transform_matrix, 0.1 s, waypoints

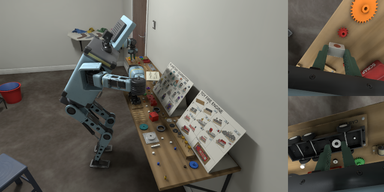R 343 -81 65, 0 1 -100, -25 97 1, 24. L 310 746 51, 1 0 -100, 76 65 1, 35. Base. Camera 375 -1481 871, 3 86 -51, 100 -2 4
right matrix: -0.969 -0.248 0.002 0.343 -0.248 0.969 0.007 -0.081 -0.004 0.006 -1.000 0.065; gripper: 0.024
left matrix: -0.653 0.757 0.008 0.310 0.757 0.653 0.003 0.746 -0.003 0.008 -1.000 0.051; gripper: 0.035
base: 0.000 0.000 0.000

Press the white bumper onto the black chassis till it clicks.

right matrix: -0.988 -0.156 0.002 0.353 -0.156 0.988 0.006 -0.122 -0.003 0.006 -1.000 0.073
left matrix: -0.651 0.759 0.007 0.315 0.759 0.651 0.004 0.710 -0.002 0.008 -1.000 0.079; gripper: 0.026
